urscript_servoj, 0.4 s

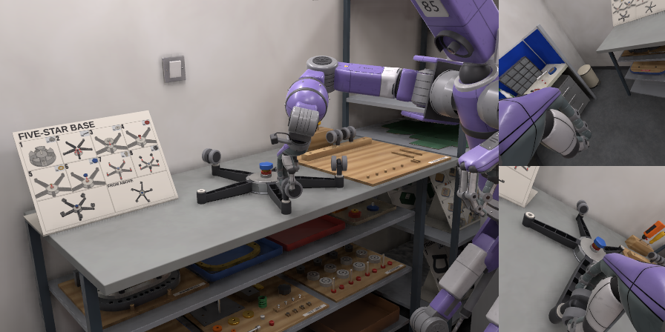R joints 132 47 -114 108 79 -105 154, 474 -280 89, -1 3 -100, -9 -100 -3, 43, tips 15 17 124, 25 75 126, 7 75 126, -10 43 56. L joints 92 107 -48 133 95 -61 19, 380 338 222, 0 0 -100, -97 24 0, 0, tips 14 -41 123, 22 -50 125, 4 -50 125, -13 -51 122. Torso joints 390. Base. Camera 1054 1043 582, -32 -90 -29, -94 34 -4
servoj([2.2967, 0.8166, -1.9935, 1.8854, 1.3774, -1.8393, 2.6859]) # right
rq_move(140) # right
set_thumb([0.015, 0.017, 0.124]) # right
set_index([0.025, 0.075, 0.126]) # right
set_middle([0.007, 0.075, 0.126]) # right
set_ring([-0.010, 0.043, 0.056]) # right
servoj([1.6094, 1.8591, -0.8463, 2.3292, 1.6497, -1.0570, 0.3343]) # left
rq_move(255) # left
set_thumb([0.014, -0.041, 0.123]) # left
set_index([0.022, -0.050, 0.125]) # left
set_middle([0.004, -0.050, 0.125]) # left
set_ring([-0.013, -0.051, 0.122]) # left
set_torso([0.390])
set_base([0.000, 0.000, 0.0000])

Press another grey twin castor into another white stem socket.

servoj([2.3015, 0.8170, -1.9882, 1.8868, 1.3833, -1.8459, 2.6832]) # right
rq_move(179) # right
set_thumb([0.021, 0.058, 0.110]) # right
set_index([0.022, 0.053, 0.120]) # right
set_middle([0.006, 0.053, 0.118]) # right
servoj([1.6100, 1.8613, -0.8480, 2.3289, 1.6511, -1.0550, 0.3320]) # left
set_thumb([0.015, -0.044, 0.123]) # left
set_index([0.021, -0.048, 0.125]) # left
set_middle([0.004, -0.049, 0.124]) # left
